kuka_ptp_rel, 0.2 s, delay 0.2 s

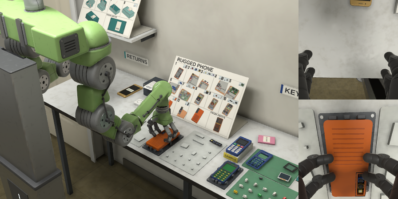R joints -7 -5 32 76 133 130 50, 482 -149 27, 0 0 -100, 0 100 0, 47, tips 19 -31 132, 18 32 133, -18 33 133, -18 -31 132. L joints 19 1 74 31 130 134 -159, 533 356 163, 0 0 -100, 0 -100 0, 126, tips 18 74 147, 18 -74 147, -18 -74 147, -18 74 147. Torso joints 781. Base. Camera -617 -1088 1077, 63 59 -50, 66 -75 -3

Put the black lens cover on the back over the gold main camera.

R: PTP_REL {A1 -0.04, A2 0.28, A3 -0.05, A4 -0.27, A5 -0.01, A6 0.02, A7 0.03}
R: GRIP(46.1)
R: SET_middle({middle_x 0.0, middle_y -0.7, middle_z -1.0})
L: PTP_REL {A1 -0.04, A2 0.24, A3 -0.25, A4 -0.09, A5 0.05, A6 -0.10, A7 0.11}
